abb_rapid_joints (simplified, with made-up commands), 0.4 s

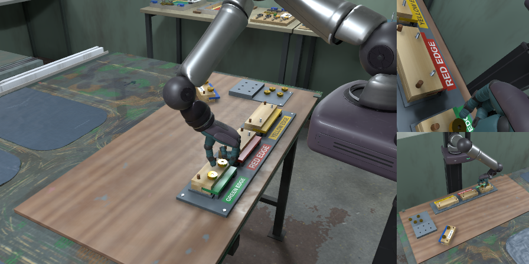R joints 4 73 53 100 -55 83 -152, 354 155 61, 0 0 -100, -67 -75 0, 19, tips 15 23 124, 16 71 125, 6 43 74, -10 41 65, -22 39 59. Torso joints 779. Base. Camera -96 808 602, 55 -67 -50, -77 -64 1
MoveAbsJ [4.3,72.5,52.7,100.4,-54.7,82.7,-151.6], v10, fine, tool0;
g_MoveTo 19.0;
Set_thumb [15.3,23.1,124.1];
Set_index [15.5,70.9,124.8];
Set_middle [6.4,43.4,73.7];
Set_ring [-10.2,40.6,65.5];
Set_little [-21.5,38.8,59.4];
Set_torso [779.1];
Set_base [0.0,0.0,0.0];

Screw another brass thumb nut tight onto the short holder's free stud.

MoveAbsJ [4.2,72.5,52.7,100.4,-54.6,82.7,-151.5], v10, fine, tool0;
g_MoveTo 11.7;
Set_thumb [14.4,28.8,124.1];
Set_index [14.6,66.0,124.9];
Set_middle [6.4,43.5,73.9];
Set_ring [-10.3,40.7,65.4];
Set_little [-21.4,39.2,59.5];
Set_base [0.0,-0.1,0.0];
